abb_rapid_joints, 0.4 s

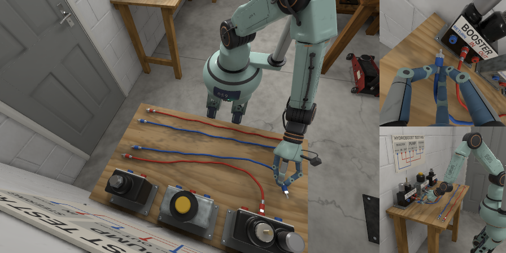R joints -38 35 118 56 -39 56, 524 271 965, 79 0 -62, 9 -99 11, 4, tips 0 -21 144, 5 0 148, -4 1 148. Torso joints 312. Base. Camera 740 57 1631, -45 -22 -86, -29 95 -8
MoveAbsJ [-38.5,35.4,118.4,56.1,-38.6,56.0], vmax, fine, tool0;
g_MoveTo 3.9;
Set_thumb [0.0,-21.2,144.5];
Set_index [4.9,-0.1,148.3];
Set_middle [-3.7,0.5,147.9];
Set_torso [311.5];
Set_base [0.0,0.0,0.0];

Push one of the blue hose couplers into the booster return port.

MoveAbsJ [-40.1,42.1,106.8,76.2,-44.3,49.5], vmax, fine, tool0;
g_MoveTo 46.7;
Set_thumb [0.0,7.7,127.5];
Set_index [-37.0,-21.1,102.3];
Set_middle [37.3,-21.5,101.9];
Set_base [0.2,0.0,0.0];
